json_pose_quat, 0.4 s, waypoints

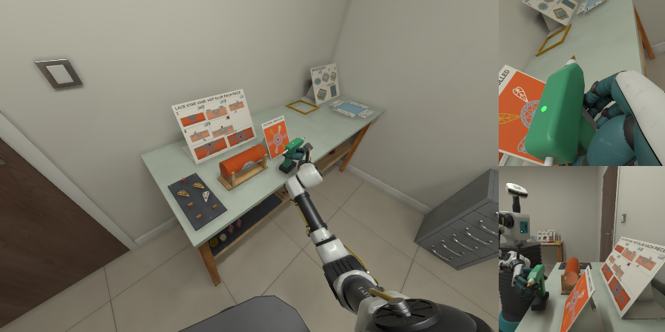R 638 -450 111, 91 23 -35, 23 -97 -4, 51, tips 14 7 124, 21 73 125, 4 73 125, -13 70 121, -28 90 109. Base. Camera 122 -35 594, 68 -27 -68, -34 -94 3
{"arm": {"position": [0.638, -0.450, 0.111], "rotation": [0.081, -0.816, -0.084, -0.566], "gripper": 0.051, "thumb": [0.014, 0.007, 0.124], "index": [0.021, 0.073, 0.125], "middle": [0.004, 0.073, 0.125], "ring": [-0.013, 0.070, 0.121], "little": [-0.028, 0.090, 0.109]}, "base": [0.000, 0.000, 0.000]}

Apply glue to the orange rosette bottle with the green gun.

{"arm": {"position": [0.631, -0.419, 0.144], "rotation": [0.157, -0.837, -0.129, -0.509], "gripper": 0.036, "thumb": [0.015, 0.012, 0.124], "index": [0.021, 0.071, 0.125], "ring": [-0.013, 0.069, 0.122], "little": [-0.028, 0.091, 0.109]}, "base": [0.000, 0.000, -0.001]}
